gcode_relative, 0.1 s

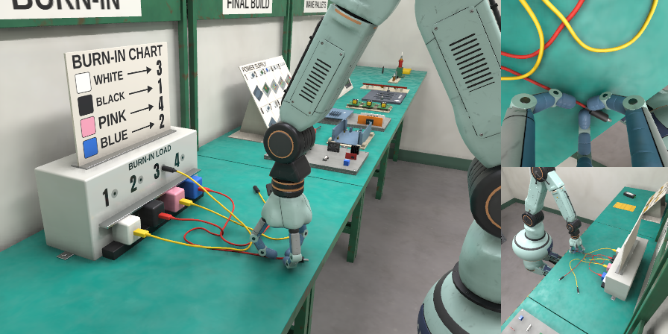R 288 -125 780, -2 0 -100, -98 21 2, 16, tips 0 -22 130, 11 6 133, -11 6 133. Base. Camera 351 603 1254, 1 -93 -36, -100 -2 3

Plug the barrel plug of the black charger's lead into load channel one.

G91 G1 X0.8 Y-0.9 Z1.5 A0.0 B0.0 C0.0 S10.9
M100 (index) -2.5 -1.0 0.4
M100 (middle) 2.5 -1.9 0.4
